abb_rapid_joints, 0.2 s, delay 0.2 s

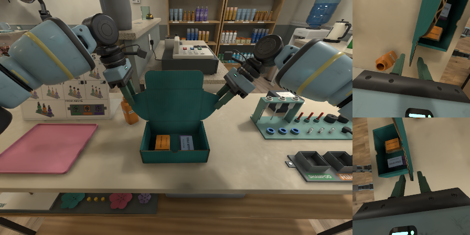R joints 126 30 -79 60 117 -84 -59, 656 -145 957, -1 58 -82, 100 2 0, 32. L joints 130 22 -77 59 97 -99 -49, 652 156 974, 1 -21 -98, -100 -3 -1, 33. Torso joints 312. Base. Camera 229 0 1224, 78 0 -62, 0 -100 0
T_ROB_R: MoveAbsJ [126.0,29.7,-79.2,60.1,116.6,-83.8,-59.1], vmax, fine, tool0;
T_ROB_R: g_MoveTo 32.0;
T_ROB_L: MoveAbsJ [130.3,22.5,-77.2,59.0,96.8,-98.7,-49.4], vmax, fine, tool0;
T_ROB_L: g_MoveTo 33.2;
Set_torso [312.0];
Set_base [0.0,0.0,0.0];

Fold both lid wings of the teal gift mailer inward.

T_ROB_R: g_MoveTo 0.2;
T_ROB_L: MoveAbsJ [130.3,22.4,-77.2,58.8,96.8,-98.8,-49.9], vmax, fine, tool0;
T_ROB_L: g_MoveTo 0.2;
